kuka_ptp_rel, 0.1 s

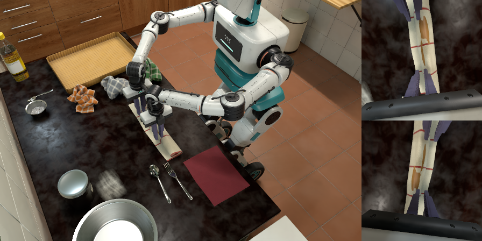R joints 93 6 -102 57 -81 82 -46, 567 -44 809, 0 0 -100, 100 9 0, 15. L joints 92 22 -99 72 94 -83 -36, 553 129 811, 0 0 -100, -100 -9 0, 15. Torso joints 275. Base. Camera 834 911 1897, -29 -57 -77, -89 45 0

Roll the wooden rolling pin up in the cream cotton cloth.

R: PTP_REL {A1 0.65, A2 0.15, A3 0.26, A4 0.40, A5 0.27, A6 0.58, A7 0.44}
R: GRIP(15.2)
L: PTP_REL {A1 0.53, A2 0.27, A3 0.32, A4 0.42, A5 0.21, A6 -0.60, A7 0.13}
L: GRIP(15.5)
